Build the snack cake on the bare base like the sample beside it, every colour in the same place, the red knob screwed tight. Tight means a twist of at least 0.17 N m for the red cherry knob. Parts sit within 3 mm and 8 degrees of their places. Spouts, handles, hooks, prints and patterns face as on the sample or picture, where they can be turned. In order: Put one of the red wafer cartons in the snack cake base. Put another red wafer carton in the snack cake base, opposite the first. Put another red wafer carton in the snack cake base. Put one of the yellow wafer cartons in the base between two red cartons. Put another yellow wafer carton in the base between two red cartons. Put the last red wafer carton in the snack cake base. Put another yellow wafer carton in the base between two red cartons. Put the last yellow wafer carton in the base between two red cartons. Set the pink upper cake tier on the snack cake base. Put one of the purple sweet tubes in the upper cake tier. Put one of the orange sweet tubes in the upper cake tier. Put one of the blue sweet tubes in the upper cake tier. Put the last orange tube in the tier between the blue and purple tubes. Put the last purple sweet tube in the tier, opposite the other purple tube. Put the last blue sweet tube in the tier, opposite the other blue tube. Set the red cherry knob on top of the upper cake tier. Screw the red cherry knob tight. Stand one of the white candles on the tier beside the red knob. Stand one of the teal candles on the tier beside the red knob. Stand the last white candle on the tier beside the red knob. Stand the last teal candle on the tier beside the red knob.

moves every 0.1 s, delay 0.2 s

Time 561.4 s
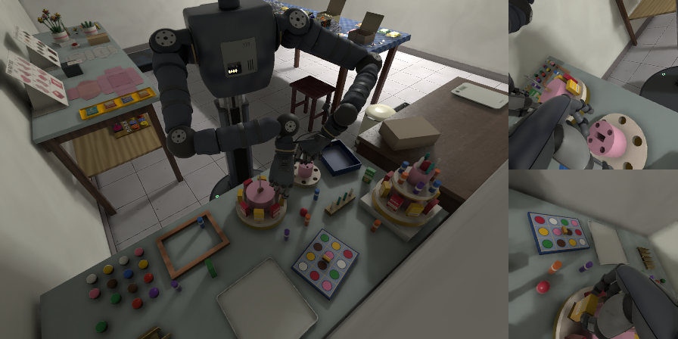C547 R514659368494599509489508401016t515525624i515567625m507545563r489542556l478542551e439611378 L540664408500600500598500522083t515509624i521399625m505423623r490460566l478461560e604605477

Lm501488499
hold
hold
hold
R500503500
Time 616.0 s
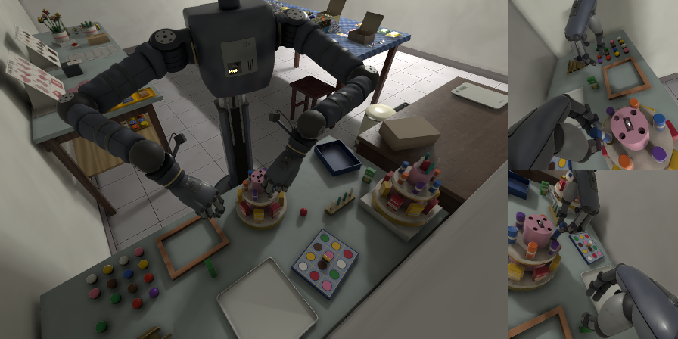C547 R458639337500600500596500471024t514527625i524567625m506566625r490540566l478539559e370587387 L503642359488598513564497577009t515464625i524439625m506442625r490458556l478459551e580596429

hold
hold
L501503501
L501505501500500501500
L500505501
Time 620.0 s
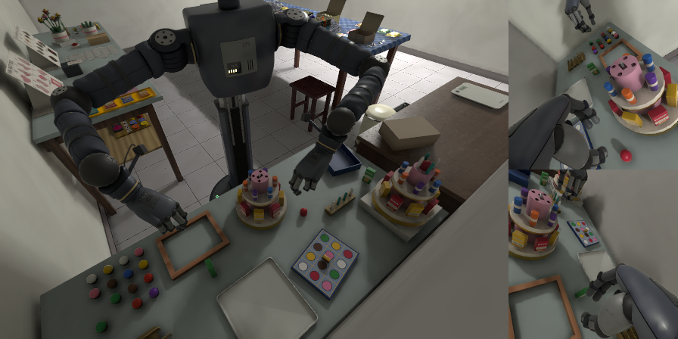C547 R435639328500600500596500471024t515527625i524567625m506566625r490540566l478539559e363585394 L530651363499600501577500564037t515479624i524428625m506427625r490459566l478461559e593597442

L504544500499507499500
L502538501500505499500
L501528501500503499500
L500518500
L500509500
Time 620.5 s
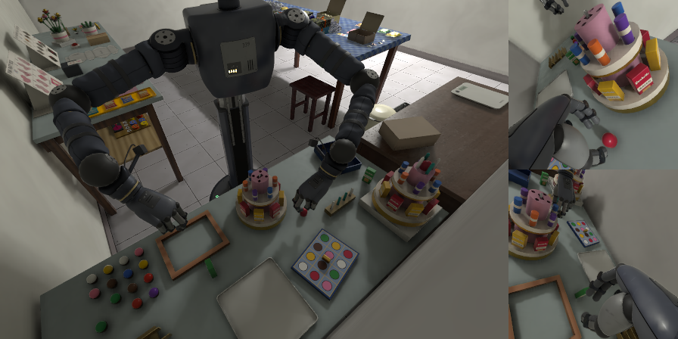C547 R435639328500600500596500471024t515527625i524567625m506566625r490540566l478539559e363584394 L532673363500600500584500555037t515479624i524428625m506427625r490459566l478461559e589606443

hold
hold
L500502500
L500506500
L500510500
L500512500t500495500i499503500m500504500
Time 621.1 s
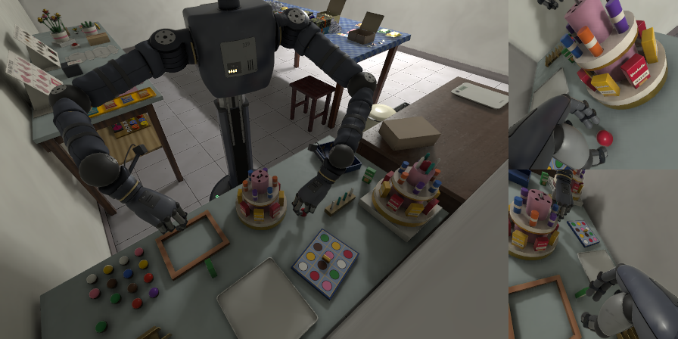C547 R435639328500600500596500471024t515527625i524567625m506566625r490540566l478539559e363584394 L532677363500600500584500555037t515479624i524428625m506427625r490459566l478461559e587609443

L500511500i499504500m500505500
L500508500t500495500m500505500
L500505500t500495500i500504500m500505500
L500503500t500496500i500504500m500505500
Lt500496500m500505500
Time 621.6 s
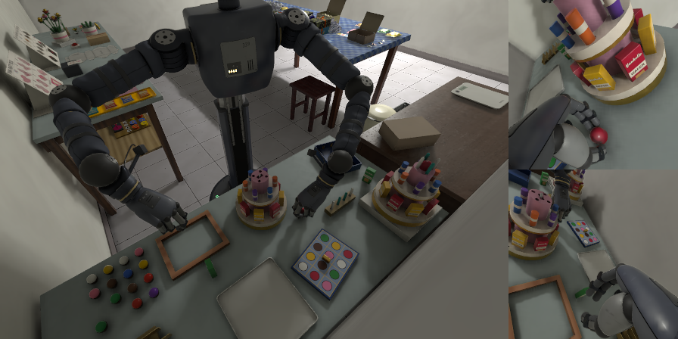C547 R435639328500600500596500471024t515527625i524567625m506566625r490540566l478539559e363584394 L532682363500600500584500554027t515474624i523432625m506432625r490459566l478461559e585612442

Lt499500500i500504500m500501500
Lm500499500
Lt500495499i500501500m500503499
Lt501486497i499503499m500507498r500500498l501500499
Lt502485496i499504499r500500497l501500497
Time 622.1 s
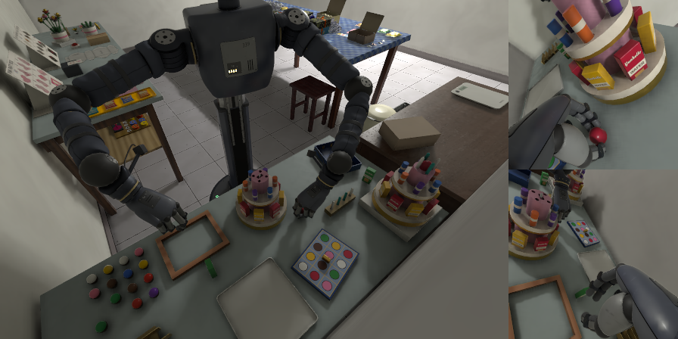C547 R435639328500600500596500471024t515527625i524567625m506566625r490540566l478539559e363584394 L532683363500600500584500555023t515473625i524436625m506435626r490459566l478461559e585612442

L500499500t502483495i499507498m499508497
L500494500r500500497
L500487500i499508497m499509496r500500497l501500498
L500475500499497500500t501484495l501500498
L499463501499493500500r500500497l500500498e515479504
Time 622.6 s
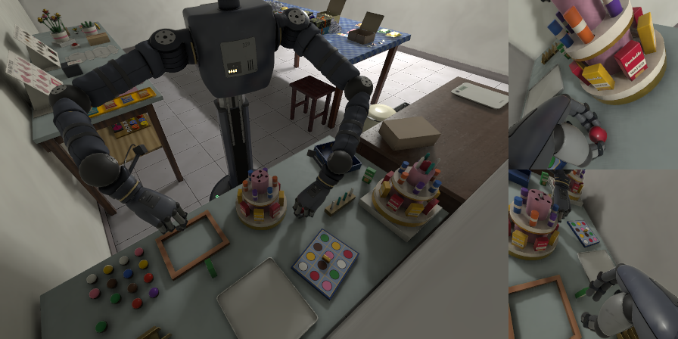C547 R435639328500600500596500471024t515527625i524567625m506566625r490540566l478539559e363584394 L532681363500600500584500555019t516470624i523435625m506436625r490460562l479461556e586610443

L498454501499489499500t501483495i499508498l500500498
L497451501498486498500t501482494i499509498m500509497r500499497l500500498
L495450501498484498500t501479493i499510497m500510496l500499498
L492451501499483498500i499511497m500511496
L489452501499483498500r499499499l500499499
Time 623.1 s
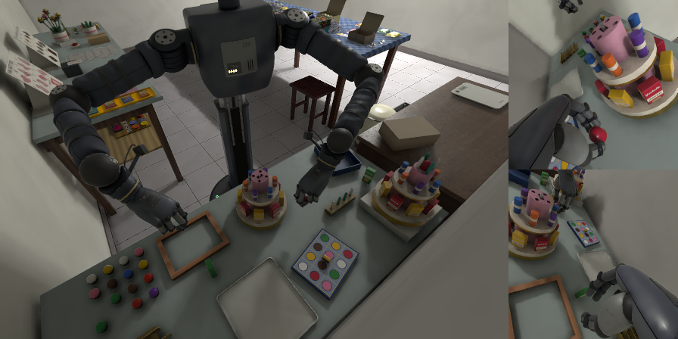C547 R435639328500600500596500471024t515527625i524567625m506566625r490540566l478539559e363584394 L532661363502600497574500567019t516470624i523435625m506437625r490460559l479460553e593601444

L487454502499483498500r499499499l500499499
L481457503499482498500
L475461504499482497500e489482478
L470471505499484497500r500499499
L468482505499487498500
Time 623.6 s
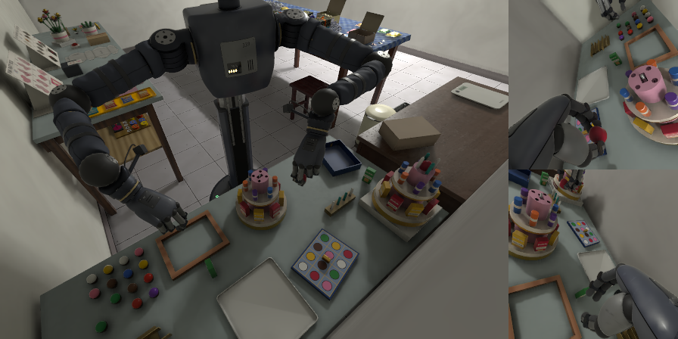C547 R435639328500600500596500471024t515527625i524567625m506566625r490540566l478539559e363584394 L525635364508600496548500588019t516470624i524436625m506437625r490458557l478459551e594591441

L470492505500489499500
L472498505500491498500
L466502505500490498500
L460505506500489498500e462502470
L463510506500490498500e465503475
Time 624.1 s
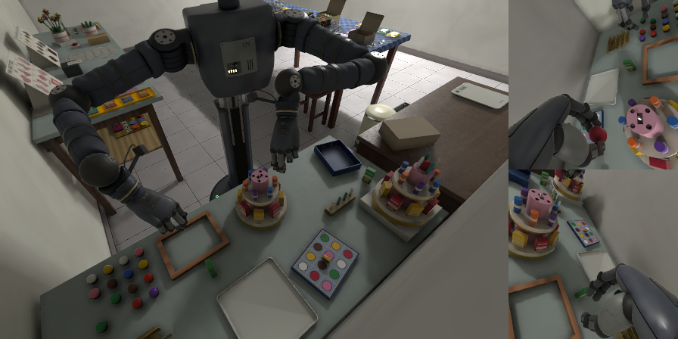C547 R435639328500600500596500471024t515527625i524567625m506566625r490540566l478539559e363584394 L509626367513599497526500597019t516470624i524436625m506437625r490457556l478459551e582587428

L473515504500492498500
L486516503
L497514502
L501508501
hold
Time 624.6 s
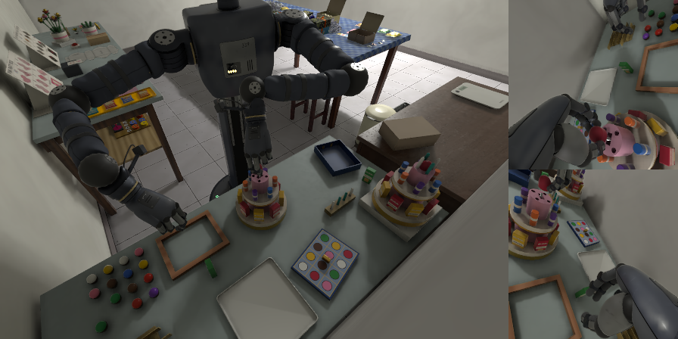C547 R435639328500600500596500471024t515527625i524567625m506566625r490540566l478539559e363584394 L493632370516599499510499600019t516470624i524436625m506437625r490457556l478459551e566590417

hold
hold
hold
L502502501
L502504501
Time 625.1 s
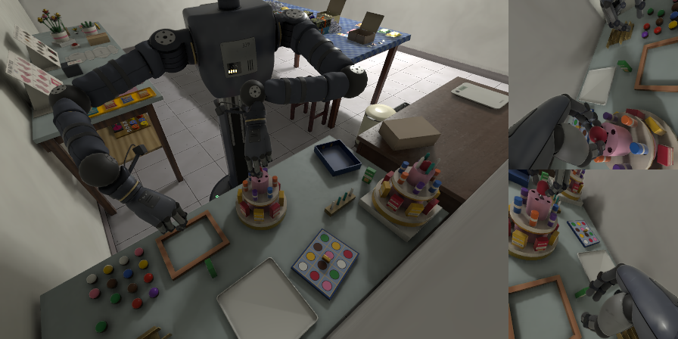C547 R435639328500600500596500471024t515527625i524567625m506566625r490540566l478539559e363584394 L493634370516599499510499599019t516470624i524436625m506437625r490457556l478459551e566591417

L501504501500499501500
L500503500
L501502500500500501500
L502501500500500502500
L503501501500500505500
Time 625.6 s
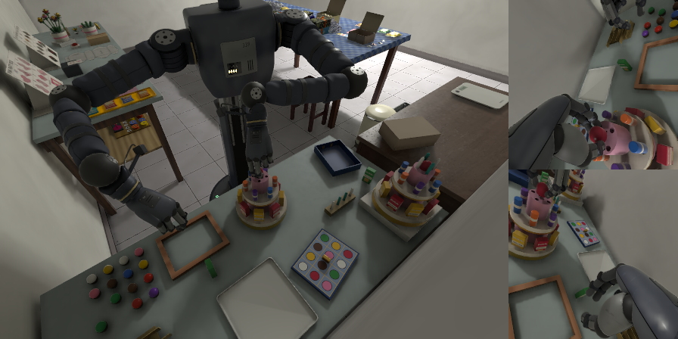C547 R435639328500600500596500471024t515527625i524567625m506566625r490540566l478539559e363584394 L494636371515599499509499600019t516470624i524436625m506437625r490457556l478459551e567592418

L504501501501500508500
L503502500501500509500
L502503500500500508500
L501502500500500505500
L501500500
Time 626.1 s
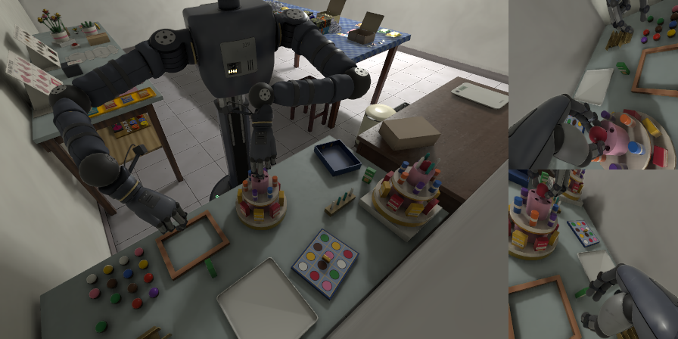C547 R435639328500600500596500471024t515527625i524567625m506566625r490540566l478539559e363584394 L494637371503600500510499600019t516470624i524436625m506437625r490457556l478459551e572596423

hold
hold
L500501500t503473490i498514495m499514494
L499501500499502501500t503472488i497515494m499514493
L499501500499512501500t503470488i497516494m499516493
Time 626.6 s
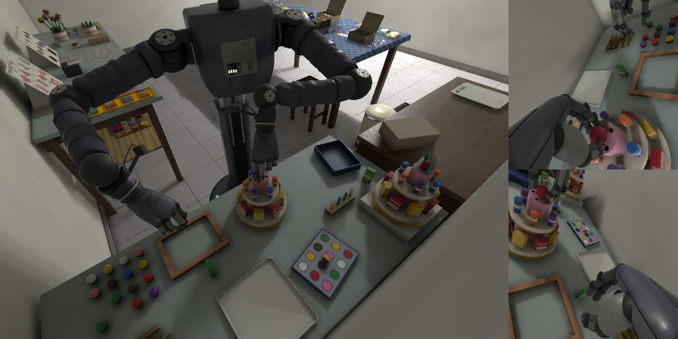C547 R435639328500600500596500471024t515527625i524567625m506566625r490540566l478539559e363584394 L495637371500600500510500600018t516470624i524436625m506437625r490457556l478459551e573596423

L500500500500524500500e514492508
L500500500500536500500
L500500500500545500500e517482509
L500500501500545500500
L500500501500541500500
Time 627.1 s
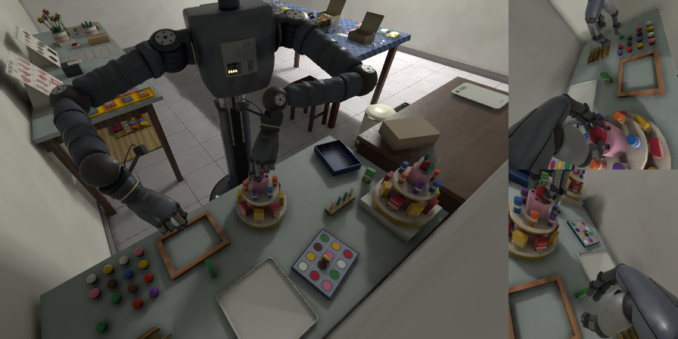C547 R435639328500600500596500471024t515527625i524567625m506566625r490540566l478539559e363584394 L494638370500600500543500590018t516470624i523436625m505438625r490457556l478459551e579594426

L500500501500539500500
L500500501500540501500
L500500501500542501500
L500500501500545500500
L500500501500549499500e469499478
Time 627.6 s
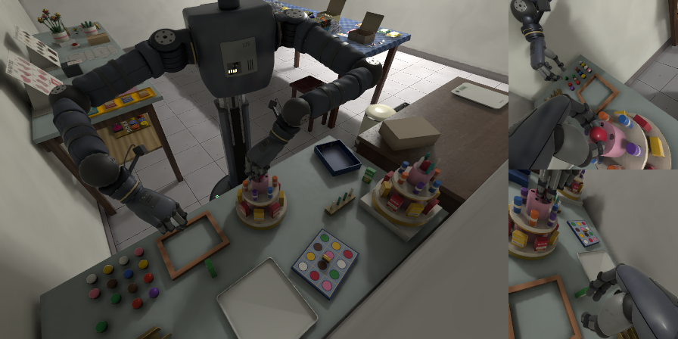C547 R435639328500600500596500471024t515527625i524567625m506566625r490540566l478539559e363584394 L494638370500600500595500532018t516470624i523436625m505438625r490457556l478459551e579590426

L500500501500551500500t501470488m500514494e463493475
L501500501500552500500
L501500501500552500500
L501500501500551500500e453482479
L501499501500543499500
